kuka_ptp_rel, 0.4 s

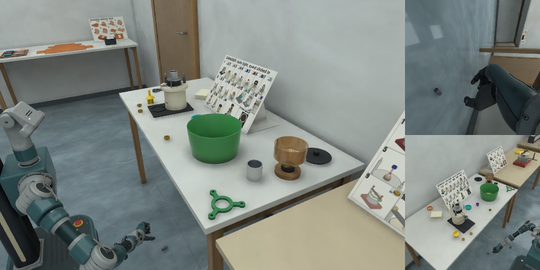R joints 45 51 -96 97 21 -1 -29, 464 -72 158, 69 15 -71, -22 98 -1, 22, tips 15 21 124, 15 72 125, 6 44 74, -10 40 66, -22 39 60. Torso joints 165. Base. Camera 313 -1142 1333, 36 80 -48, 90 -43 -4

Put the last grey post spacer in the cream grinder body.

PTP_REL {A1 1.85, A2 0.26, A3 -2.03, A4 0.71, A5 -21.96, A6 -0.18, A7 23.00}
GRIP(22.5)
SET_torso({t1 -21.3})
